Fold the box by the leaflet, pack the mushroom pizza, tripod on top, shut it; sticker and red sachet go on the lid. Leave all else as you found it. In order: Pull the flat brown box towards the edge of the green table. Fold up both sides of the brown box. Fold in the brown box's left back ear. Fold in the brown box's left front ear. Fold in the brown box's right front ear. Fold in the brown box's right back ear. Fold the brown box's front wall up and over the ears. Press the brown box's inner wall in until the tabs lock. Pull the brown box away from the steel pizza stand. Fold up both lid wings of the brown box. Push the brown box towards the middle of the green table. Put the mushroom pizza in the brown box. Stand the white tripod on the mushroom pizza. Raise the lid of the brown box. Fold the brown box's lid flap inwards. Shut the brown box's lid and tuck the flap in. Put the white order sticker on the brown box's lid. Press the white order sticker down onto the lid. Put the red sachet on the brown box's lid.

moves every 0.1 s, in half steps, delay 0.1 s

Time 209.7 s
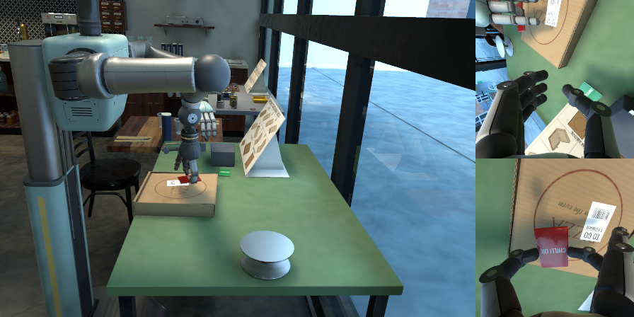C522 R465646554498600506461494592041t500467629i523592638m500526630r477590640e486544486 L475625618522574437475567570024t500522645i523480646m500480647r477480647e394550694

R500544504503500501500
R499538503
R497528499
R496520498502500499500
R497512499
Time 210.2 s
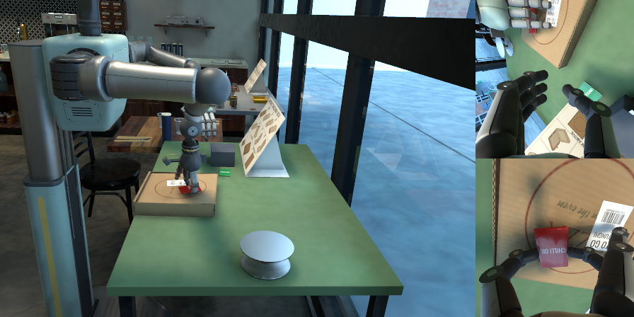C522 R465656555497600507461493592041t500467629i523592638m500526630r477590640e486551487 L475625618522574437475567570024t500522645i523480646m500480647r477480647e394550694

hold
R499500498
hold
hold
R498494497t500501500m500498500
R498490497t500499500m500499500r500501500
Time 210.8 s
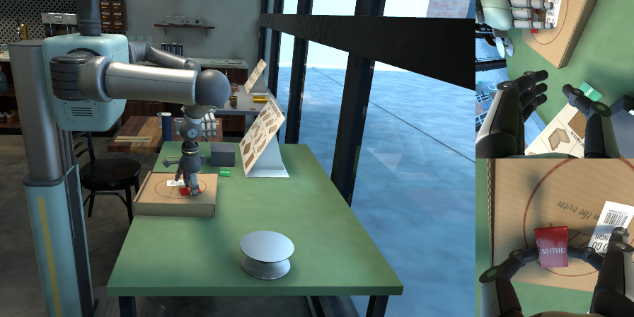C522 R466656555497600507461492592041t500467629i523592638m500526630r477590640e486552487 L475625618522574437475567570024t500522645i523480646m500480647r477480647e394550694

R499486498t500499501m500501500
R497484499
R497484499t500499502m500502500r500500501
R499486498t500495507i500505496m500508504r500506496
R499488498t500491511m500511509r500509493
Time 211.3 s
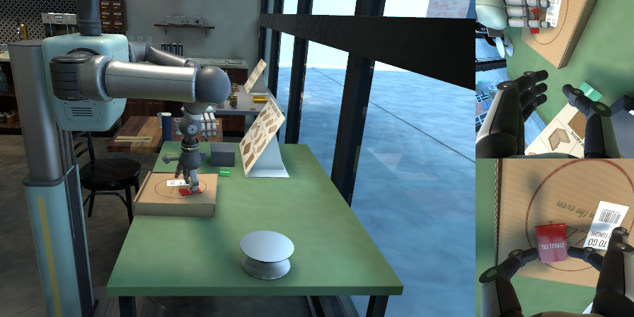C522 R466652555497600507461492592046t500465632i523592638m500528631r477592638e486550486 L475625618522574437475567570024t500522645i523480646m500480647r477480647e394550694

R499486498t500490512m500513512r500509493
R498474497t500492509i500504497m500510511r500507494
R498458497t500497505i500504497r500504497e499464498
R499432498i500504497r500504496
R498412501497500499500t500502499i500504496
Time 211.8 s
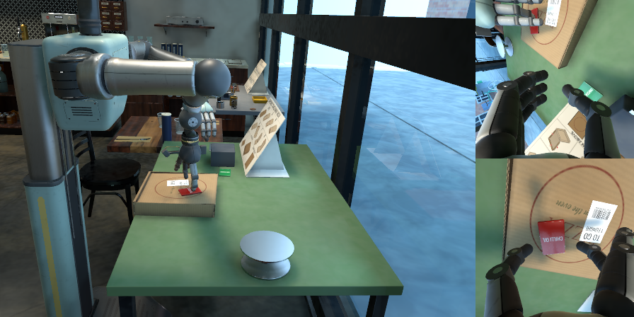C522 R466642555497600507461492592072t500454645i523597634m500543645r477600632e486542485 L475625618522574437475567570024t500522645i523480646m500480647r477480647e394550694

R497410499i500504496e490430503
R497424499497500499500e484418509
R498454497497500499500t500500499i500506495
Ri500506495
hold
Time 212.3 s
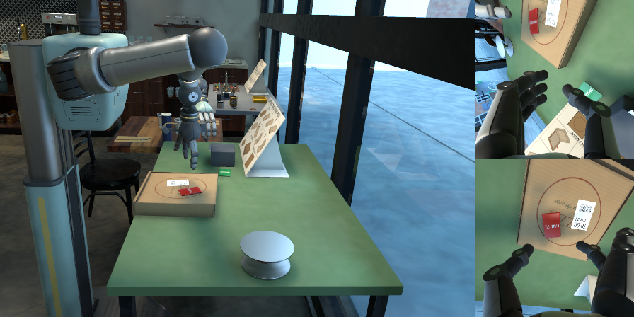C522 R465627555498600505460495592070t500455644i523600631m500543645r477602629e484527486 L475625618522574437475567570024t500522645i523480646m500480647r477480647e394550694

R501500497
hold
hold
hold
hold
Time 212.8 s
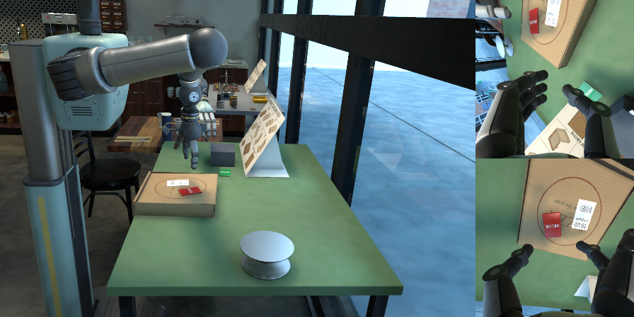C522 R466627555498600505460495592070t500455644i523603629m500543645r477602629e484527486 L475625618522574437475567570024t500522645i523480646m500480647r477480647e394550694

hold
hold
hold
hold
hold
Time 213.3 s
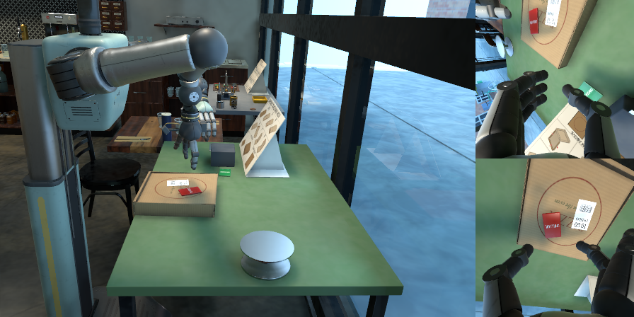C522 R466627555498600505460495592070t500455644i523603629m500543645r477602629e484527486 L475625618522574437475567570024t500522645i523480646m500480647r477480647e394550694

hold
hold
hold
hold
hold
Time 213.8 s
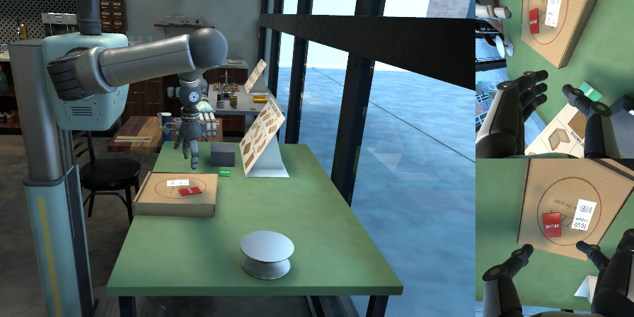C522 R466627555498600505460495592070t500455644i523603629m500543645r477602629e484527486 L475625618522574437475567570024t500522645i523480646m500480647r477480647e394550694

done
